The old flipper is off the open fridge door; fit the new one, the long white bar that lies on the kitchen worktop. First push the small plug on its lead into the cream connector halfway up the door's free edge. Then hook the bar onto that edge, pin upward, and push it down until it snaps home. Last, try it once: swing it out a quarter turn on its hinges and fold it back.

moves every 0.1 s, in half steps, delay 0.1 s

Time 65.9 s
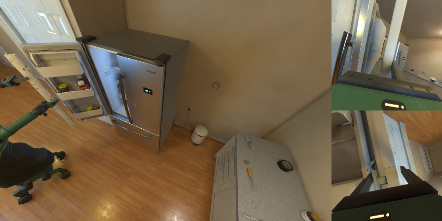C547 R202731474465533588407500463092e182724351 L200659473592484536537500407030e060687444

hold
hold
hold
hold
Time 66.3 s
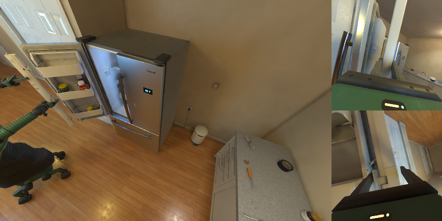C547 R203732474465532588407500463092e182724351 L200659473592485536537500407030e060687443

hold
R494496497
hold
hold
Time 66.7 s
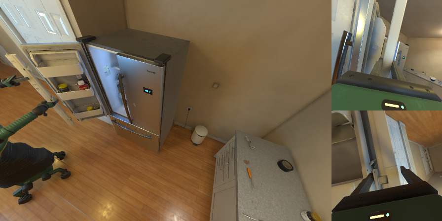C547 R202732474465533588407500463092e182724350 L200659473592485536537500407030e060687443

hold
R497496499
hold
hold
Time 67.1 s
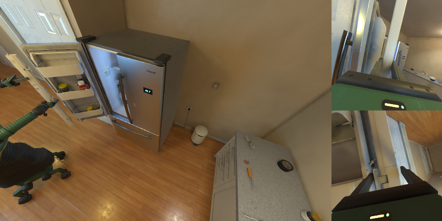C547 R202731474465532588407500463092e182724350 L200659473592485536537500407030e060687444

hold
hold
hold
R510480457
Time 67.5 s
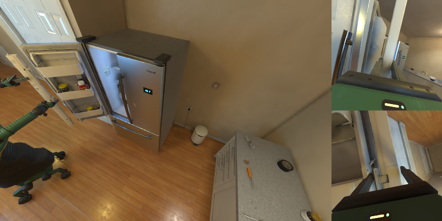C547 R202731474465532588407500463092e182724350 L200659473592485536537500407030e060687444

R525472423
R525492419495502499500
R511522436489506497500
R496560461484510496500
